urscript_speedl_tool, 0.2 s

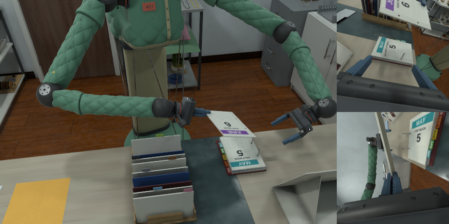R 142 810 1017, 94 29 16, -25 95 -20, 3. L 454 885 964, -84 54 -10, -12 0 99, 110. Base. Camera 1012, -2 62 79, 100 3 0

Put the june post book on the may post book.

speedl(in_tool([-0.014, 0.122, 0.156, 0.31, 0.34, 0.46]), a=5) # right
rq_move(254) # right
speedl(in_tool([0.000, 0.000, 0.000, 0.00, 0.00, 0.00]), a=5) # left
rq_move(0) # left
set_base([0.000, 0.000, 0.00])
